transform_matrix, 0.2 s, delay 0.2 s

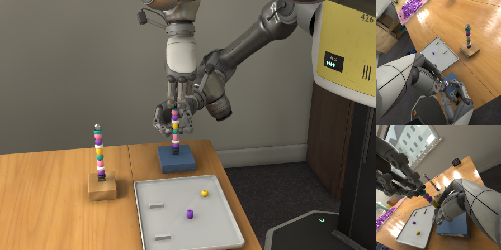R 549 -141 84, 42 87 -28, 90 -43 0, 4, tips 17 36 122, 19 63 124, 7 49 67, -11 46 60. L 547 -144 166, -11 -23 -97, -43 -86 26, 4, tips 17 -40 134, 26 -62 135, 6 -59 134, -12 -46 60. Base. Camera 1131 807 617, -50 -76 -42, -84 55 0
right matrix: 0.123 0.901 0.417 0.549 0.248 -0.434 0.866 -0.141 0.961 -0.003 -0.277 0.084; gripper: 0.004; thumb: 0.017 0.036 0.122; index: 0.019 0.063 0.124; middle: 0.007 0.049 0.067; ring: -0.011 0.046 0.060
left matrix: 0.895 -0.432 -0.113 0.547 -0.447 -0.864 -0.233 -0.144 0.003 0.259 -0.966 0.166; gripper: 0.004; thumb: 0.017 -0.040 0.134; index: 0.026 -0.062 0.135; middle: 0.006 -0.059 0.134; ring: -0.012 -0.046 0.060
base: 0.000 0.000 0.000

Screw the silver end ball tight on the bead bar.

right matrix: 0.124 0.901 0.417 0.549 0.248 -0.435 0.866 -0.141 0.961 -0.003 -0.277 0.084; gripper: 0.000; thumb: 0.014 0.043 0.120; index: 0.020 0.057 0.121; middle: 0.007 0.048 0.068
left matrix: 0.130 -0.957 -0.259 0.547 -0.991 -0.123 -0.044 -0.144 0.010 0.263 -0.965 0.166; gripper: 0.000; thumb: 0.016 -0.050 0.131; index: 0.025 -0.055 0.133; middle: 0.007 -0.059 0.135
